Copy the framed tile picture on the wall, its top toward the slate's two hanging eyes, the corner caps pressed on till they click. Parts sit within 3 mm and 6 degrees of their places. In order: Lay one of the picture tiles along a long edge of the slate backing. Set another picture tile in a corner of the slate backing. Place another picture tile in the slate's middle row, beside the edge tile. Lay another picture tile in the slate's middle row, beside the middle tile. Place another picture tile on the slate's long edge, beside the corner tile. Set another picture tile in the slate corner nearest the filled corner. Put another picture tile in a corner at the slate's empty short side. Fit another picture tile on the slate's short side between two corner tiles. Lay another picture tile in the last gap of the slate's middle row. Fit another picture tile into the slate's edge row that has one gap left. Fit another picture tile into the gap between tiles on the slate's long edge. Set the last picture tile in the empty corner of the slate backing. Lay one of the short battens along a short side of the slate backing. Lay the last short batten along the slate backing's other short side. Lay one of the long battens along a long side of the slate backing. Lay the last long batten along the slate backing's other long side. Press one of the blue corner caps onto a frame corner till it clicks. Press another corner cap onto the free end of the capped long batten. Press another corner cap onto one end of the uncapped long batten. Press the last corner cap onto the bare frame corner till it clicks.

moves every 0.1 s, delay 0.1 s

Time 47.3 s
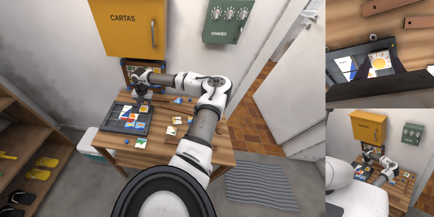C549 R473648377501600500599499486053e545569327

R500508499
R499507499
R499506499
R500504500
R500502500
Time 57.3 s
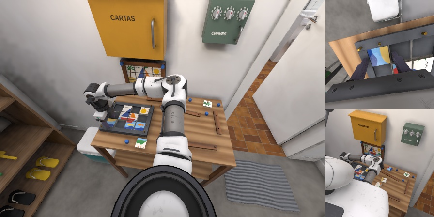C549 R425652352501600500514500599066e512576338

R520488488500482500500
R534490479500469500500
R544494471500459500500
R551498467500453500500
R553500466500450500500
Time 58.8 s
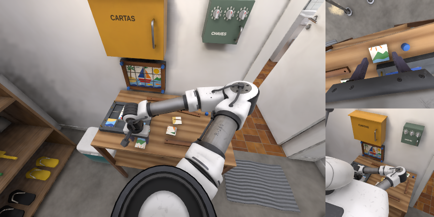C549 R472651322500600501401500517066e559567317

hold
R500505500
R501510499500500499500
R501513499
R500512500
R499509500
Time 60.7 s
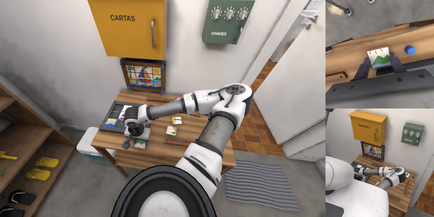C549 R472657322501600500402501518053e558570318

R498486498500519500500
R497481498500531500500
R496478498499541500500
R496477499499546500500e503497498
R496480501500549500500
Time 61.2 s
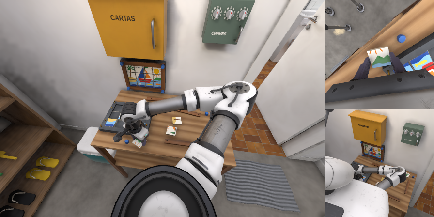C549 R471649321501600500417501555053e558568317

R496484503500550500500
R497490507500550500500
R497495512500549500500
R498499516501549500500e499503502
R499500520501550500500
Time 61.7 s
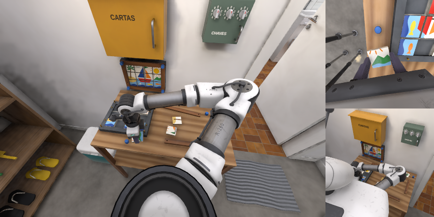C549 R469642325500600499497501600053e558566317

R500500525501550500500
R500500530500550500500
R500499534500550500500
R501500537500549500500
R502501540501549500500
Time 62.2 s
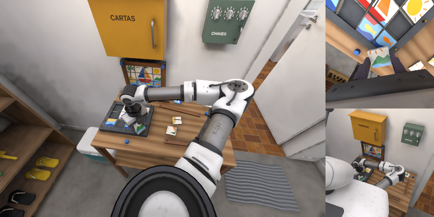C549 R469642339501600500576500565053e556567319

R502503541501547500500e493504506
R502506537501542500500e491507507
R502510532500535500500e491508507
R501511524500525500500e492506506
R501509516500517500500e495506504
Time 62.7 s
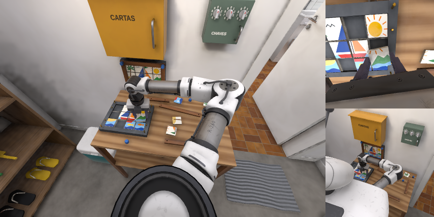C549 R470645357501600500600499498053e552569322

R501506508501509500500
hold
R500501501500501500500
hold
hold
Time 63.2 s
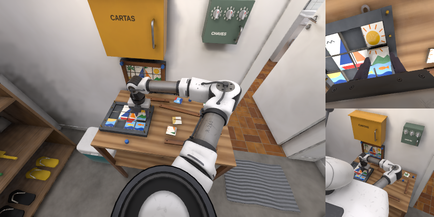C549 R470648361501600500599499486053e551571323

hold
R500502499
R499505499
R499507499
R499507500
R500507500
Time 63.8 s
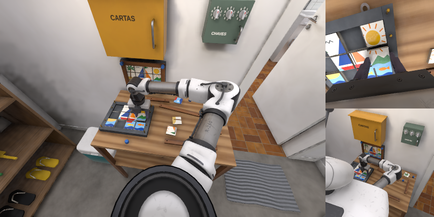C549 R470650360501600500599499486053e550572323

R500506500
R500504500
R500502500
hold
hold
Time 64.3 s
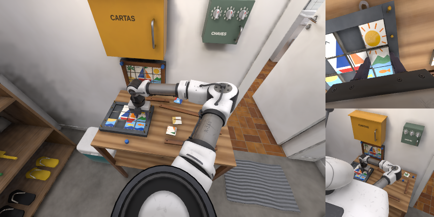C549 R470652360501600500599499486053e550573324

hold
R500500500500499500513
hold
R500500500500500500500
hold
hold
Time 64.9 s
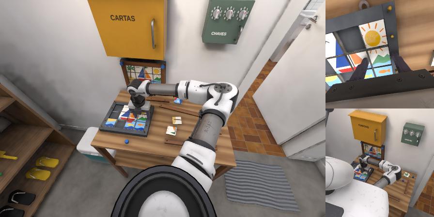C549 R470652360501600500599499486066e550574324

hold
R500499500
R501496500
R507493500
R516492499500499500500
R530493498500497500500
R544495498500496500500
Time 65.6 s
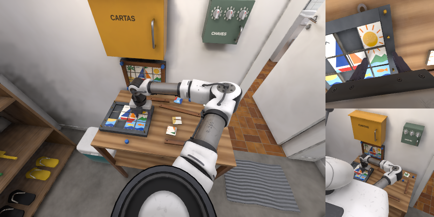C549 R473650360501600500599499487066e553572322

R554498499500495500500
R558500498500495500500
R559500498500495500500
R559500498500495500500
R554501499500495500500
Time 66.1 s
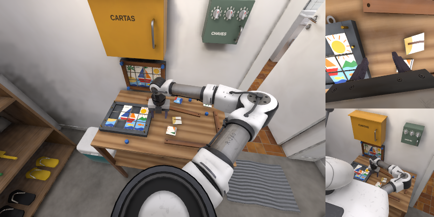C549 R499649359500600500600500495066e570569306

R547502499500496500500
R536503499500497500500
R525504499500498500500
R515504500500498500500
R508502500
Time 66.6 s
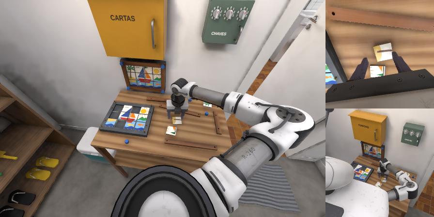C549 R520650359500600500600500502066e579569293

hold
R500500500
hold
hold
R500506500500500499500
R501511500
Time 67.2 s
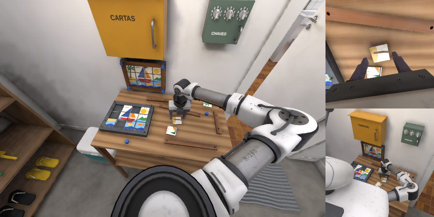C549 R522651359500600500600500503066e580569292

R501514501
R501513501
R500510500500499500500
R500507500
hold
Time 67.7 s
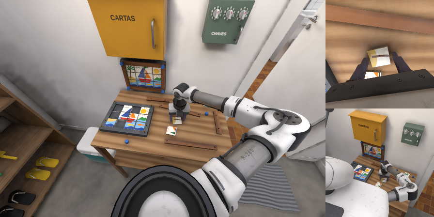C549 R523657359501600500600499504066e579572293

R500501500
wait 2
R500500500500500500460
R500500500500500500460
R500500500500500500460
hold
R500500500500500500460
